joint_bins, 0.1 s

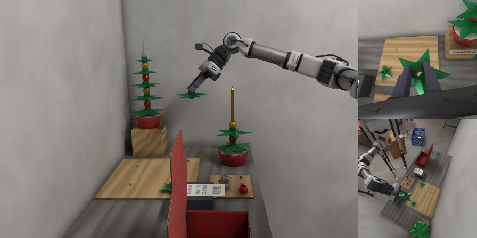R joints 49 91 -72 77 -73 67 -28, 913 12 298, 40 58 -71, 82 -57 0, 25. Torso joints 662. Base. Camera -64 919 512, 74 -63 -24, -66 -75 -4

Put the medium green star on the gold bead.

132 130 133 125 136 140 117 37 128 128 128 128
